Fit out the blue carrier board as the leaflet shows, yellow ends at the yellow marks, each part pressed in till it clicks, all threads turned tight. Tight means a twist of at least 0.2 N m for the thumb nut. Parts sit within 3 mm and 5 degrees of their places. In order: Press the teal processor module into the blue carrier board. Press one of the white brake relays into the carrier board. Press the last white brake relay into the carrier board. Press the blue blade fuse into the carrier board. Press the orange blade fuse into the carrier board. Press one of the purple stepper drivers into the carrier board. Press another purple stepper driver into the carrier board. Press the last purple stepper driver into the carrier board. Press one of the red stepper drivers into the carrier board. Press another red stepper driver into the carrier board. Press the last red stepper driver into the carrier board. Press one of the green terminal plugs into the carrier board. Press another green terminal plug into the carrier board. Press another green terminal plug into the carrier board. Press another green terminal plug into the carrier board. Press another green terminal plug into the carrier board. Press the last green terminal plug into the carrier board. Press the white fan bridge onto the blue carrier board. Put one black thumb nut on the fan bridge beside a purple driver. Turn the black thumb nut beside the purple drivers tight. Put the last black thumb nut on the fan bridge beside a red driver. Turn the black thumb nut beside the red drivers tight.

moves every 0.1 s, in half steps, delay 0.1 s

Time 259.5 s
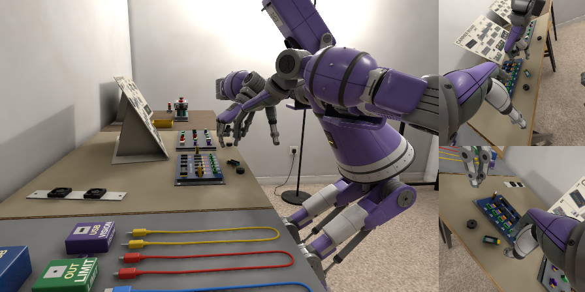C515 R510559486500600500409500459020t515523624i515571625m506544574r490541566e508520570 L528543443500600500574501433096t515512623i521394624m504394625r487393622e598514379

R502490492500538500500e492450458 L513456445500464500500
R502492492502538500500e497436452 L513456445498464500500
R502492492502538500500e501438450 L513456447498464500500
R501492490500538500500e505436452 L513456447500464500500
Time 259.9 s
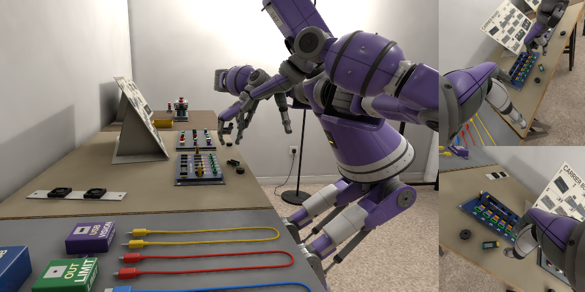C515 R510557485500600500401500490020t515523624i515571625m506544574r490541566e506508557 L531532429500600500591500458096t515512623i521394624m504394625r487393622e609514380

R503492490500540500500e509438452 L513456445500464500500e512504503
R503494490500538500500e513440453 L513456447498464498500e504504500
R503494490500538500500e517442453 L513456447498464500500e500502498
R503492490500540500500e521442451 L513456445500464500500
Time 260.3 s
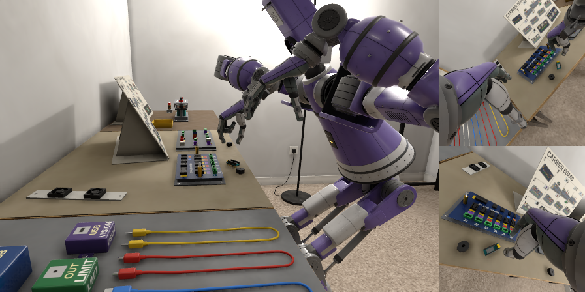C515 R510556483500600500401500515020t515523624i515571625m506544574r490541566e508498550 L534524419500600500598500481096t515512623i521394624m504394625r487393622e611515380

R503492490500538500500e518456457 L513458449500466500500
R503494488500538500500e520460457 L511460452500468498500
R501494490500538500500e520466459 L508468462498474498500
R500494492500534500500 L505480474498482500500
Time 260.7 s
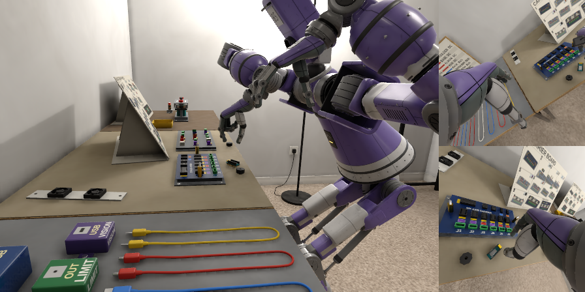C515 R511555481500600500410500543020t515523624i515571625m506544574r490541566e512488540 L536515409500600501600500506096t515512623i521394624m504394625r487393622e610515380

R502496494500524500500 L503488486498490500500
R502498496
hold
R500500500500500500500
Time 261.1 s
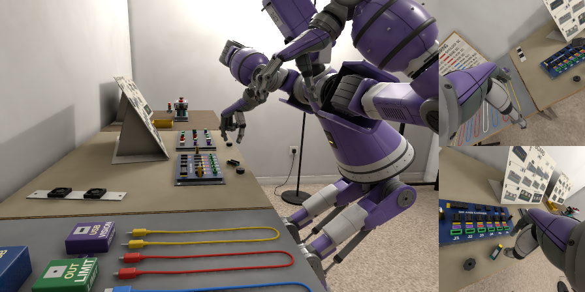C515 R511554480500600500417500555020t515523624i515571625m506544574r490541566e514486535 L537513406500600500599500512096t515512623i521394624m504394625r487393622e609514380

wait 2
Rt500499500i500502500m500500501
Rt500492502i501510502m499501510
Rt500480502i501521502m498512534
Rt500471499i505526500m497540547
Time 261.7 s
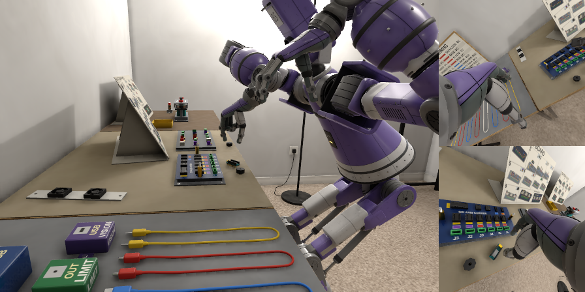C515 R511554480500600500417500555027t515518625i516577627m506544580r490541566e514486535 L537513406500600500599500512096t515512623i521394624m504394625r487393622e609514380

Rt501473497i507524497m500560539
Ri507515497m502545519
Rm502525502
Rm501510499
